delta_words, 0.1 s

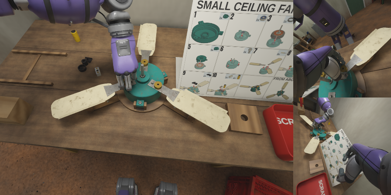R 440 146 163, 0 100 0, -60 0 80, 16, tips 17 25 106, 17 69 108, 6 44 74, -10 40 66. L -70 374 267, -1 100 0, -20 -1 98, 27, tips 16 -26 124, 24 -68 125, 6 -68 125, -10 -41 59. Base. Head 6 61. Camera 469, 0 88 48, 100 0 0

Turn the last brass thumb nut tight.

R right 0 open 1t500500500i500500500m500500500r500500500 L left 1 ccw 26 tipright 1 close 1t500499500i500500500m500500500r500501506 B500500500 E500500
